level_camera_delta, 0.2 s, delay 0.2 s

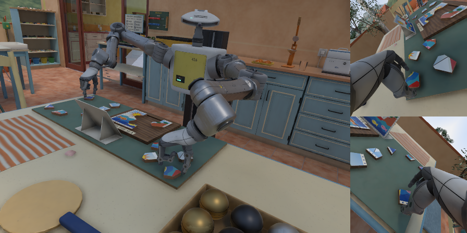R -460 399 1241, -1 100 -2, -40 -2 -92, 40, tips 12 12 134, 16 89 136, 7 47 80, -11 43 71. L 25 398 583, -2 100 2, 93 3 -37, 41, tips 12 -12 134, 16 -90 136, 7 -47 80, -11 -43 71. Base. Camera 444, 3 37 93, 100 -8 0

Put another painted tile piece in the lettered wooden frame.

R500505499500500500501t500500500i499500500m500500500r500500500 L500500500500500500501t500500500i500500500m500500500r500500500 B500500500
